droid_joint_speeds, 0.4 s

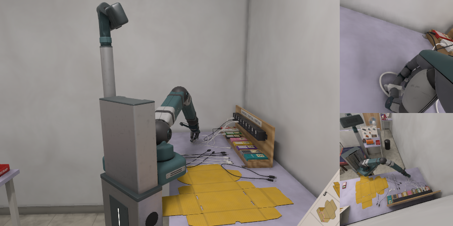R joints -26 62 70 9 21, 706 349 12, -3 23 -97, 99 17 0, 0, tips 17 34 107, 19 54 109, 7 44 66. Torso joints 590. Base. Camera -574 -739 580, 68 71 -20, 72 -70 -3

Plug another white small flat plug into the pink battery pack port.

[-0.12, -0.02, 0.14, -0.08, -0.26, 1.00, 0.000, 0.000, 0.000, 0.000, 0.000, 0.000, 0.000, 0.000, -0.003, 0.000, 0.000, 0.000, 0.000]
